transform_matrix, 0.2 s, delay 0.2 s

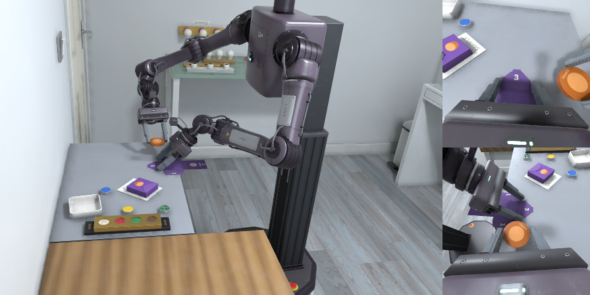R 468 -55 61, -7 71 -70, 100 9 0, 56. L 471 43 16, 71 -5 -70, -7 -100 0, 67. Base. Camera 708 1441 778, -28 -85 -44, -96 27 8
right matrix: -0.065 0.995 -0.070 0.468 0.701 0.095 0.706 -0.055 0.710 -0.003 -0.704 0.061; gripper: 0.056
left matrix: 0.703 -0.070 0.708 0.471 -0.049 -0.998 -0.049 0.043 0.710 0.000 -0.704 0.016; gripper: 0.067
base: 0.000 0.000 0.000

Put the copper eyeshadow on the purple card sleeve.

right matrix: -0.064 0.996 -0.069 0.470 0.701 0.094 0.707 -0.054 0.710 -0.003 -0.704 0.060; gripper: 0.053
left matrix: 0.707 -0.069 0.704 0.470 -0.050 -0.998 -0.048 0.043 0.705 -0.001 -0.709 0.013; gripper: 0.063
